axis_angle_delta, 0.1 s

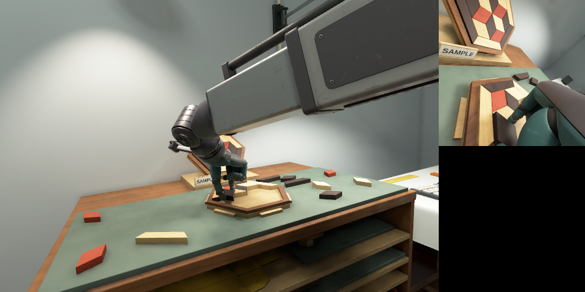R 698 -23 878, 4 -12 -99, 30 -95 13, 13, tips 15 21 122, 15 65 123, 7 33 70, -8 29 64, -17 31 57. Base. Camera 223 323 1077, 82 -56 -13, -57 -82 -6

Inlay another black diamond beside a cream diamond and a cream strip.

position: 0.4 -0.1 0.0; gripper: 0.1; thumb: 0.2 1.4 -0.3; index: 0.2 -1.1 -0.2; middle: 0.0 0.0 0.0; ring: 0.0 0.0 -0.1; little: 0.1 -0.1 0.2
base: 0.0 0.0 0.0
